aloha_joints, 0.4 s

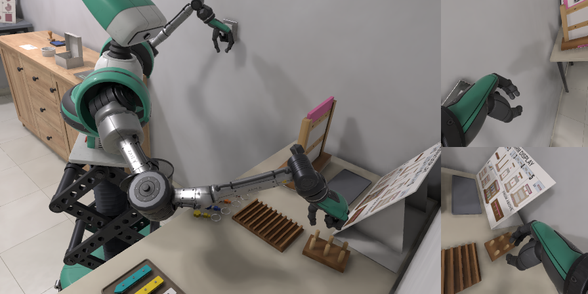R joints 45 62 -16 78 70 -71 4, 582 -480 142, 0 17 -99, 100 -7 -1, 25, tips 15 26 124, 24 66 126, 6 66 125, -10 41 66, -21 39 60. L joints 27 74 22 112 79 -95 14, 445 423 331, 6 -2 -100, -100 5 -6, 21, tips 15 -29 124, 24 -65 125, 7 -65 125, -10 -40 66, -22 -39 59. Torso joints 228. Base. Camera 192 -1067 738, 16 84 -52, 99 -14 6
[0.478, 1.299, 0.390, 1.947, 1.381, -1.651, 0.241, 0.22, 0.015, -0.029, 0.124, 0.024, -0.065, 0.125, 0.007, -0.065, 0.125, -0.010, -0.040, 0.066, -0.022, -0.039, 0.059, 0.787, 1.083, -0.274, 1.369, 1.214, -1.235, 0.071, 0.26, 0.015, 0.026, 0.124, 0.024, 0.066, 0.126, 0.006, 0.066, 0.125, -0.010, 0.041, 0.066, -0.021, 0.039, 0.060, 0.228, 0.000, 0.000, 0.000]

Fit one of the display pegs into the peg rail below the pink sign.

[0.476, 1.297, 0.393, 1.948, 1.381, -1.653, 0.241, 0.22, 0.015, -0.029, 0.124, 0.023, -0.065, 0.125, 0.007, -0.065, 0.125, -0.010, -0.041, 0.066, -0.022, -0.040, 0.059, 1.042, 0.863, -0.445, 0.996, 0.979, -1.130, -0.104, 0.13, 0.015, 0.033, 0.123, 0.023, 0.062, 0.125, 0.006, 0.063, 0.124, -0.010, 0.041, 0.065, -0.021, 0.039, 0.059, 0.228, 0.000, 0.000, 0.000]
